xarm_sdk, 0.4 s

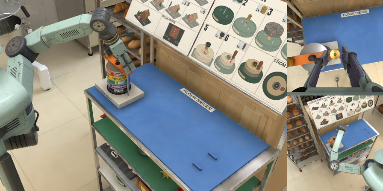R 722 -42 199, 37 -15 -92, -37 -93 0, 40. Camera -110 -838 962, 59 50 -63, 65 -76 0
arm.set_servo_cartesian([722.2, -42.4, 198.7, 179.8, -23.3, -21.9])
arm.set_gripper_position(285)

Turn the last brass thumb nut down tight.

arm.set_servo_cartesian([724.5, -43.1, 198.2, 180.3, -5.4, -21.6])
